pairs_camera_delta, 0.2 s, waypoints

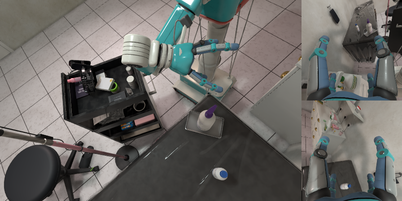R 174 -96 433, 98 12 13, -7 94 -35, 126, tips 0 -73 123, 72 0 123, 0 72 123, -72 0 123. L 705 -455 559, -35 93 13, -94 -35 0, 126, tips 0 73 123, 73 0 123, 0 -73 123, -73 0 123. Camera 1677, -18 -38 -91

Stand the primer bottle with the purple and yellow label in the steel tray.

R: position x=-3 y=-6 z=-16 rotation rx=+0.0 ry=+0.0 rz=+0.0 | L: position x=-3 y=-6 z=-16
